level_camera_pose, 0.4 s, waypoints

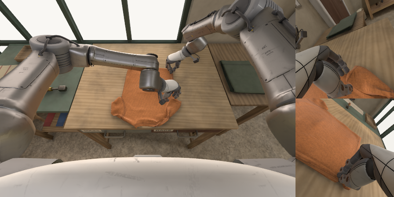R 156 625 585, 0 100 0, -100 0 8, 0, tips 18 45 134, 26 52 135, 5 51 135, -12 51 132. L 127 584 352, 9 100 0, -86 8 -51, 30, tips 15 -28 134, 25 -74 135, 6 -74 135, -12 -74 131. Base. Head 0 59. Camera 1446, 0 86 51, 100 0 0
R539656396500600500400500508000t500500500i500500500m500500500r500500500 L532646338509600500414508449030t500500500i500500500m500500500r500500500 B500500500 E500500

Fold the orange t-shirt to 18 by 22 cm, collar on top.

R539656396500600500400500507000t503527487i494484493m500493496 L531647337518598503405518476029 E500498
